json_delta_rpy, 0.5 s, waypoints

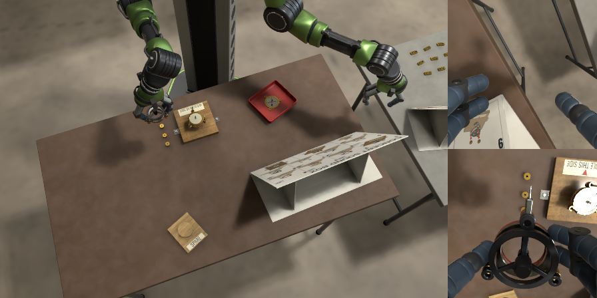R 507 28 226, 0 0 -100, -71 70 0, 50, tips 0 -34 145, 12 32 147, -12 34 147. L 206 751 134, 0 0 -100, -5 100 0, 64, tips 0 41 145, 12 -40 147, -12 -40 146. Base. Camera 1036 419 1341, -38 -12 -92, -27 96 -1

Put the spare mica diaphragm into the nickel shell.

{"right": {"position": {"x": -99.2, "y": 93.0, "z": -105.9}, "rotation": {"roll": 0.1, "pitch": 0.0, "yaw": 0.0}, "grip": 0.28, "thumb": {"thumb_x": 0.0, "thumb_y": 9.6, "thumb_z": -1.8}, "index": {"index_x": 0.0, "index_y": -6.3, "index_z": -1.0}, "middle": {"middle_x": 0.0, "middle_y": -9.1, "middle_z": -1.2}}, "left": {"position": {"x": 0.1, "y": -0.2, "z": 0.2}, "thumb": {"thumb_x": 0.0, "thumb_y": 0.2, "thumb_z": 0.0}, "index": {"index_x": 0.0, "index_y": 0.3, "index_z": 0.0}, "middle": {"middle_x": 0.0, "middle_y": -0.3, "middle_z": 0.0}}, "base": {"forward": 0.1, "left": -0.1, "turn_left": 0.0}}
